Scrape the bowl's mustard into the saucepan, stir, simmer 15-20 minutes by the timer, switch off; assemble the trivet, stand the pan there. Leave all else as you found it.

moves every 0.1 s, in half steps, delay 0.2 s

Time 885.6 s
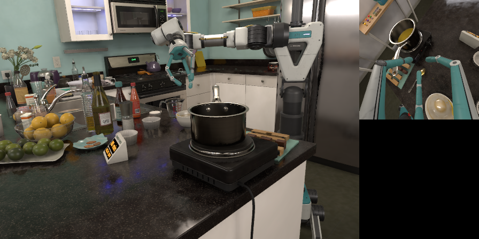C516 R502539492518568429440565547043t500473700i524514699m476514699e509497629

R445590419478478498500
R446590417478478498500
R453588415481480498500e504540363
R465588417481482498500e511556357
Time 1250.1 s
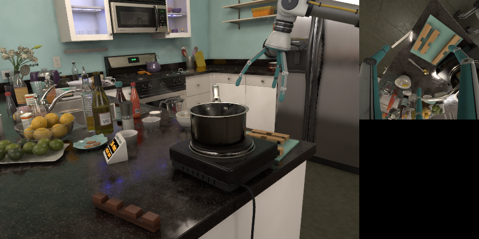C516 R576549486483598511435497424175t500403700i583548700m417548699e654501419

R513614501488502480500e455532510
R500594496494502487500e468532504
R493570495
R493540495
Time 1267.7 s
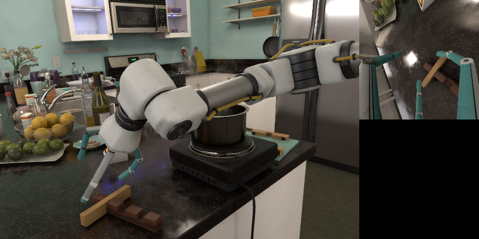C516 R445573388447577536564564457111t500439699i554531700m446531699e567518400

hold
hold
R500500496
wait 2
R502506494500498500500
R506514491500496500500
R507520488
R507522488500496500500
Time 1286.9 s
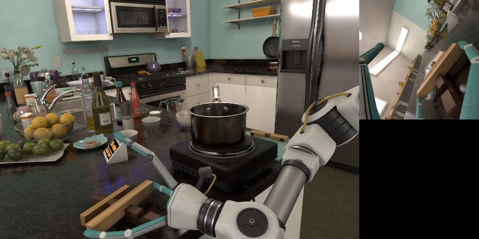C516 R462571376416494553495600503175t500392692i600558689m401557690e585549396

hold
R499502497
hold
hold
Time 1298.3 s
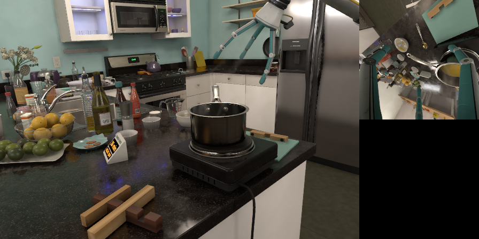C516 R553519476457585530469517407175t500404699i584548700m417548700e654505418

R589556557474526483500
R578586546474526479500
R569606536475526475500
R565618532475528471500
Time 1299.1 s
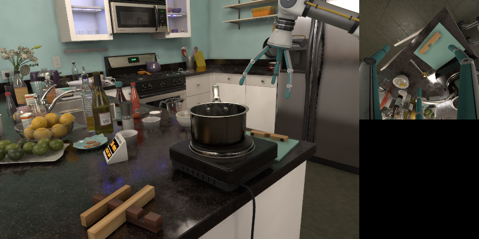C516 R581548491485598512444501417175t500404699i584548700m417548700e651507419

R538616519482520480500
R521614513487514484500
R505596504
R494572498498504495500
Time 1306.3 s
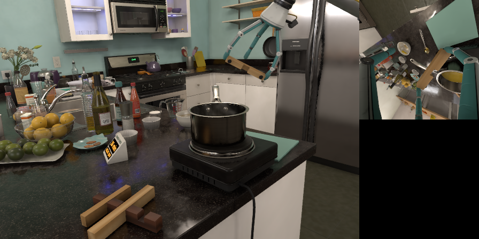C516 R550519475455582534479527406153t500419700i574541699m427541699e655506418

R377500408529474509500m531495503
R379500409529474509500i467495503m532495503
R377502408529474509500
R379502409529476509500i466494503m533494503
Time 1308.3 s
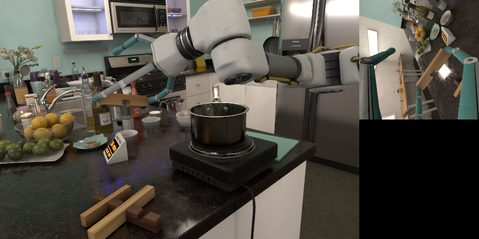C516 R461523402423535553515591462153t500419700i573541699m427541699e589524411

R543604397533494515500
R546606396533494515500i455492502
R547606398533494515500m543493502e510576463
R546606402532494513500i454491502e506568464
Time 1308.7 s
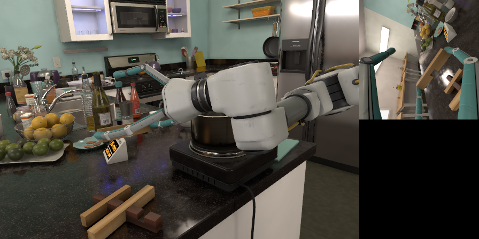C516 R467539386419519556508598480153t500419700i573541699m427541699e591538406

R541604409530496512500e504564463
R532600426524496510500i453491502m544493502e504558463
R523594449e506548468
R512578470509498506500m545493502
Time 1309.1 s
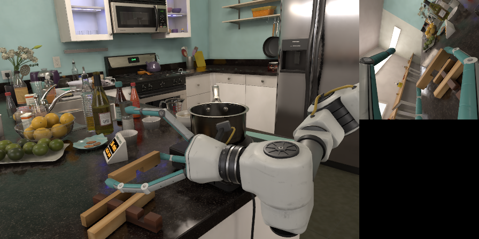C516 R474555372417504556502600497153t500419700i573541699m427541699e591549400

R506560485i452491502
R501538492
R501520496m546493502
hold
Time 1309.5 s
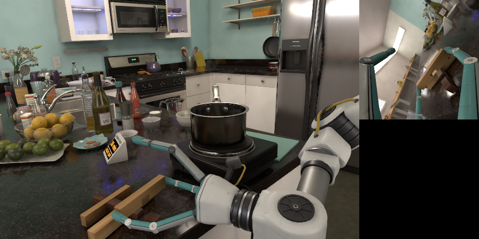C516 R475566368416499555499600500153t500419700i573541699m427541699e592554396

hold
Ri451492502m547493502
R499498497
hold
Rm548493502
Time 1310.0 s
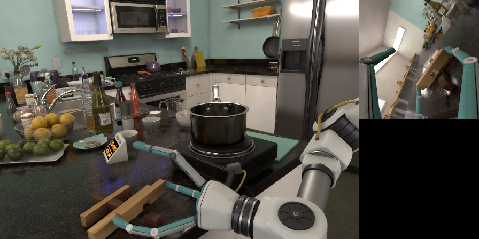C516 R475567368416500555500600500153t500419700i573542699m427541699e592554396

R498498499
hold
Ri451492502m549493502
R499500497
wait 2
Ri450493502
hold
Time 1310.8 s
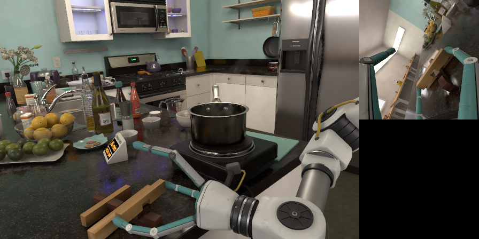C516 R475567368416499555500600500153t500419700i573542699m427542699e592554396

R500502496499500497500
R500506496499498497500
R500512496497496497500
R499520497
R499524497
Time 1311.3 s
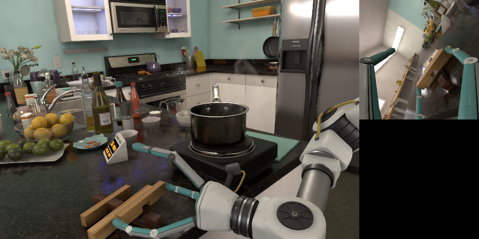C516 R475569368416501554501600499154t500419700i573542699m427542699e593554396

R500524496498498499500
R500520496
R499514497
R499512497m550494502
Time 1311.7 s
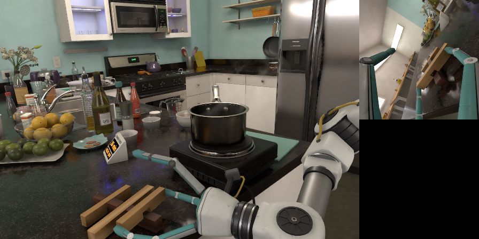C516 R475572368415502553501600498153t500419700i573542699m427541699e594555396

hold
hold
hold
R501504496503500503500
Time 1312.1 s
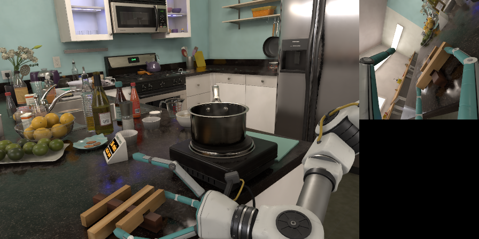C516 R475573368415502553501600498153t500419700i573541699m427541699e594556396

R504506495506500507500
R505510493510500513500
R505512493511500515500i450494502
R506514491511500515500m550495502
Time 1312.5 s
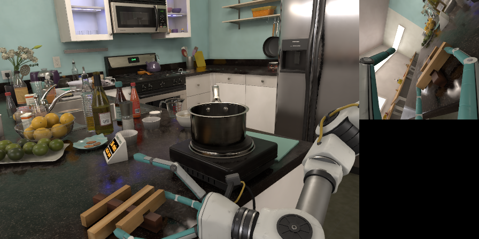C516 R475574368415498553498600500153t500419700i573541699m427541699e594556395

R505514493509498514500
R504512495507498509500
R501512496504500506500
R501510496
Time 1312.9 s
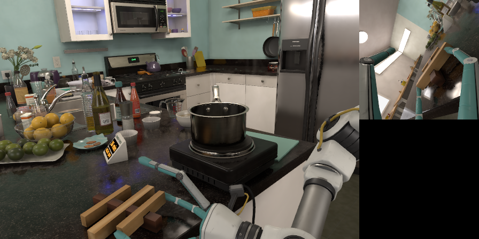C516 R476575367416488552489599506153t500419700i573542699m427541699e594558393

R501510498e496498499
Rm550495502e497496501
hold
hold
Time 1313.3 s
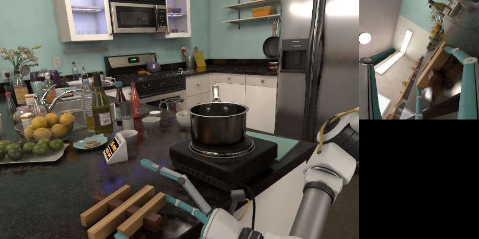C516 R476576367416486552488599507153t500419700i573542699m427542699e593558393

hold
hold
R499502497498500495500m551495501
R496500499497500492500
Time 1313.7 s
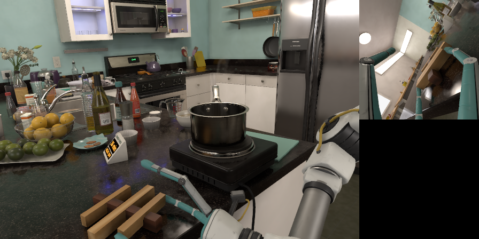C516 R476576367416486552488599507153t500419700i573542699m427542699e593558393

R496498500494500489500i450495501m551496501
R496496500493500486500
R496498500493500486500
R498500499494500489500
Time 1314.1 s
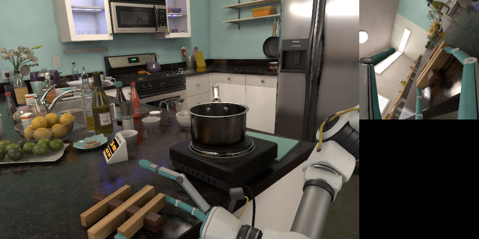C516 R476576368415492553493600504154t500419700i573542699m427542699e593558394

R498504499
R499508497
hold
hold
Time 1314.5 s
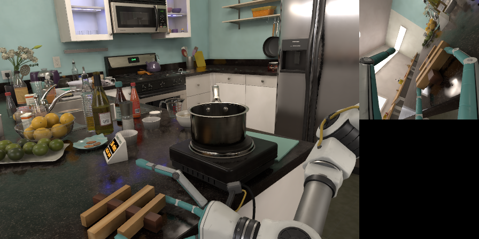C516 R475577368415497553497600501153t500419700i573542699m427542699e594557394

hold
hold
R501506498
R501510498
R501514498
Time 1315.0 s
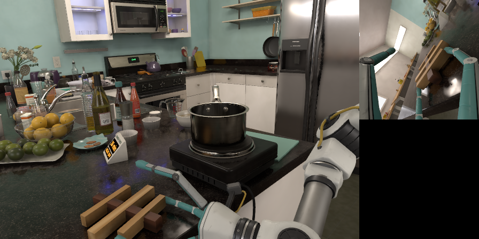C516 R475577368415497553497600501153t500419700i573542699m427542699e594557394

R501516498
R499518497i449496501
R499520497
R501522498m552497501
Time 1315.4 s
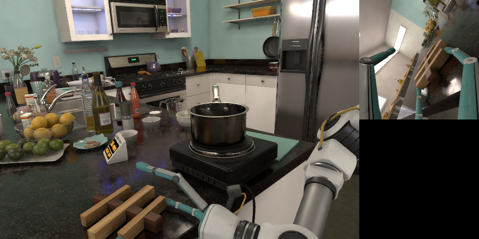C516 R475578368415496553497600501153t500419700i573541699m427541699e594558394

hold
R501512498i448500501m552500501
R501504498m552501501
R501496498i447502500m552502500
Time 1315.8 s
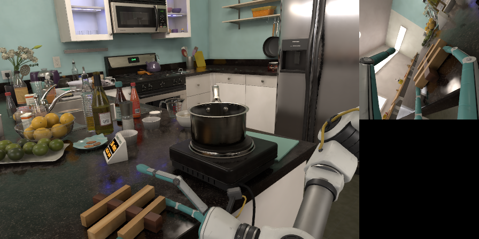C516 R475579368415496553496600501151t500419700i573537699m427538700e594558393

R501490498i447503500m552502500
R501486498m553502500
R501484498i447502500m553501500
hold
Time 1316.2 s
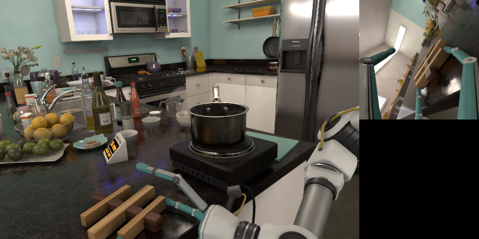C516 R475578368415497553497600501154t500419700i573542699m427543699e594558394

hold
Ri447496501m553495501
Ri447495501m553494501
Ri448494502m553493502
Ri448493502m552492502
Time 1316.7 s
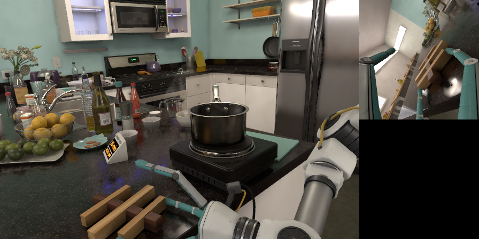C516 R475577368415497553497600501157t500419700i573546699m427547699e594557394

R501496496i449492502
R500490496m551491502
R499488497i449491502m551490502
hold
Ri450490502m550489502
Ri450489502
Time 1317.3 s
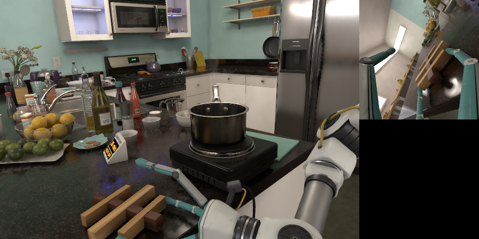C516 R475576368415498553498600501157t500419700i573546699m427546699e594557395

Ri451488502m550488502
Rm549487502
Ri451488502
R501500496i452487503m548487503
R501504496m548486503e497496503
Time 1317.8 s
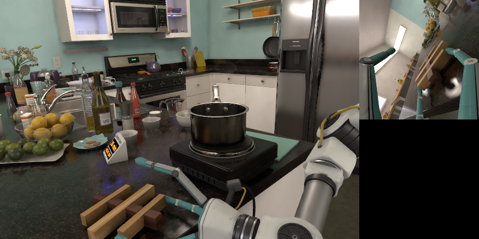C516 R475576368415498553498600501156t500419700i573546699m427546699e594557395

R501508496i452486503
R499512497i453487502
R499512497i453487502m548487502
R499510497t500495500i457490504m544490504
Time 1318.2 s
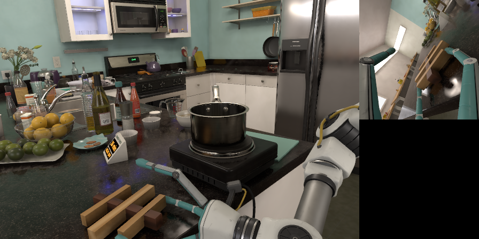C516 R475577368415497553498600501155t500419700i573544699m427543699e594557395

Rt500489500i462493507m538493507
Rt500486500i469498509m532498509
R499502497i471500508m529499508
Ri473501506m527500506
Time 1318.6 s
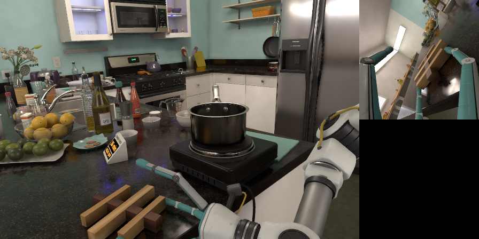C516 R476578368415497553497600501162t500407700i574542702m426543702e594557394

Ri475502505m525501505
Ri477503504m523502504
Ri478503503m521503503
Ri480504502m519503502
Ri482505502m517504502
Ri484505501m515504501
Ri486505501m514505501
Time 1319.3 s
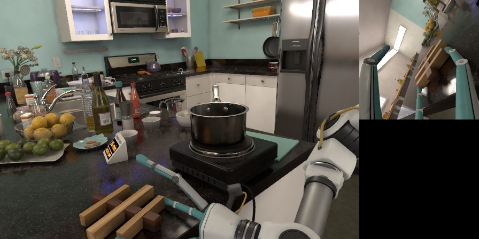C516 R476578368415497553497600501167t500403700i574544704m426545704e594557394

Ri488505501m512505501
R499498497i489505501m510505501
R501488498i491505500m508504500
R501470498i493504500m506503500
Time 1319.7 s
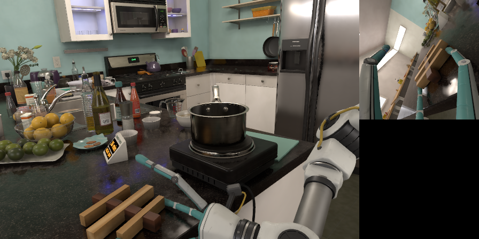C516 R475578368415497553497600501170t500403700i575548702m426548702e594557394

R500448500498500499500i494502500m505502500
R496426511490502498500t500495497i500504498m499503498
R487408532479506494500t500489493i507507493m492506494e501462530
R478400554465508490500t500485490i516510488m484509489e500452537
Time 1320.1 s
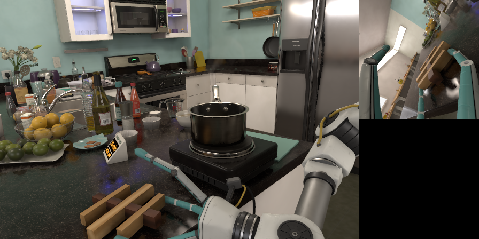C516 R475572369415499553498600500175t500402699i575554700m424554700e594555396

R471396572455512488500t500488491i521502489m480503489e500446539
R468396584448512486500t500494495i517498494m485499493e498444538
R465392592441514485500i509496498e493436538
R463390597438514484500
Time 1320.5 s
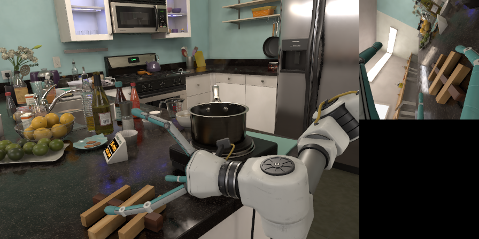C516 R471557380419516556503597477175t500387688i596559688m404558688e594547402

R464388600436516483500
R475396595437518486500
R493414588440520489500
R521438577440528493500
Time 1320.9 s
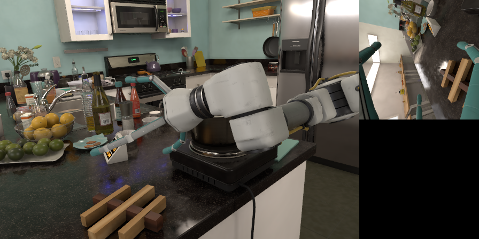C516 R466541396426542553508583445175t500386688i599557688m402557688e591536407

R553460573441536496500
R574476568442544500500
R585486566444546501500
R590492566444548501500
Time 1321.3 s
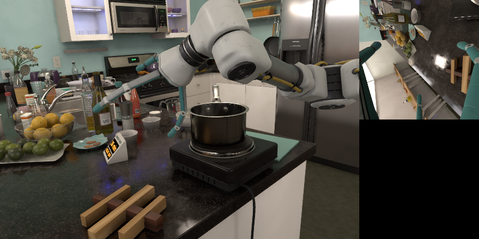C516 R473534409436561547497559420175t500386688i599557688m402557688e592531410

R594492568442550500500
R595494568442550500500e543500515
R594494568444550501500e556478527
R590492562447550498500e565450537
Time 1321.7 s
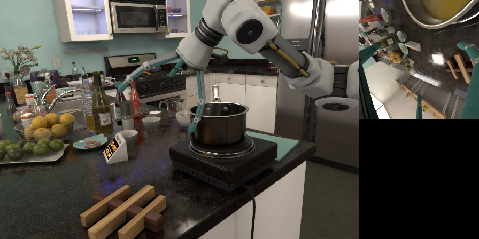C516 R488534420448575540473531409175t500386688i599557688m402557688e598532412

R584490555447552494500e565420543
R575486545448552486500e555398541
R565488532449552477500e533382535
R555486524448552473500e516380526
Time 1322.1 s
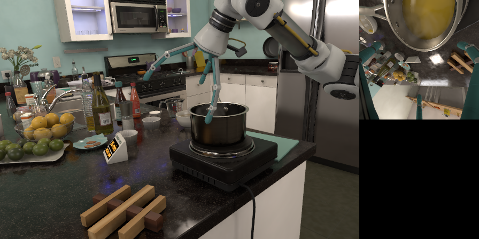C516 R503534429460587529448504415175t500386688i599557688m402557688e608522418

R549486517452550470500e510386517
R550486516452550470500e504394510
R552488516452550468500e502392505
R550494516454548471500
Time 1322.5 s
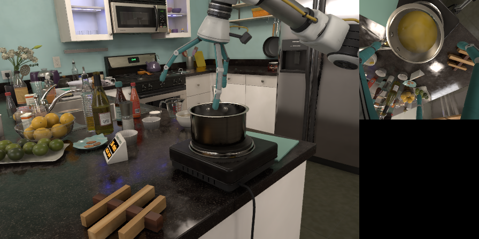C516 R513533432481597512425493434175t500386688i599557688m402557688e610503421

R542502514459542473500e501430498
R530514510469532481500
R519520506481520488500
R513522501490512494500
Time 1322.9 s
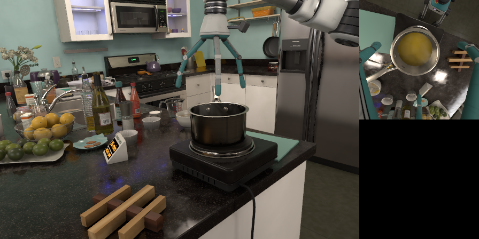C516 R522534434496599491411493456175t500386688i599557688m402557688e609491421

hold
Re504482500
hold
hold
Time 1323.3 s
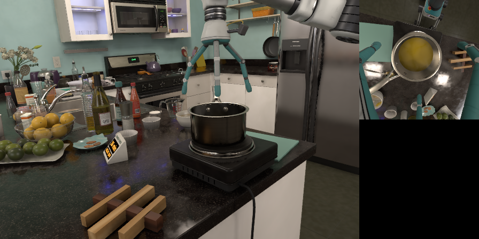C516 R523537434498599486408493461175t500386688i599557688m402557688e610491421

Re503482499
Re502486501
hold
hold
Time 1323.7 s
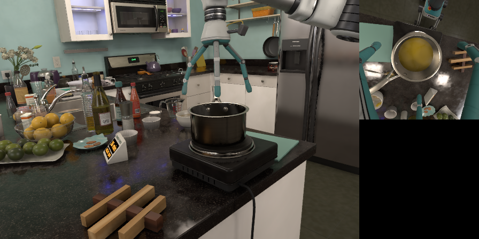C516 R523537434499599486408493461175t500386688i599557688m402557688e610490421

hold
hold
R499508497e502498501
R499518497e504496501
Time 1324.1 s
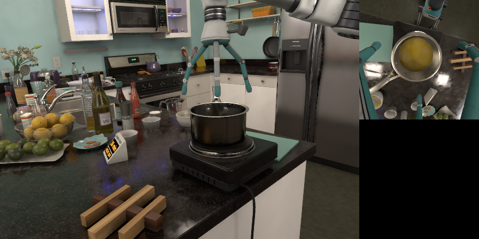C516 R523537434499599486408493461175t500386688i599557688m402557688e610489421

R499538497e507498503
R500552496e511508504
R501558496
R501554496
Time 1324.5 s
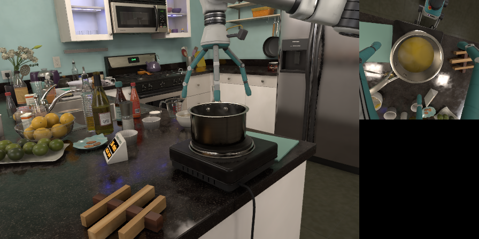C516 R523542434499599486408493461175t500386688i599557688m402557688e612488421

R499540497
R500526496
R500514496
hold
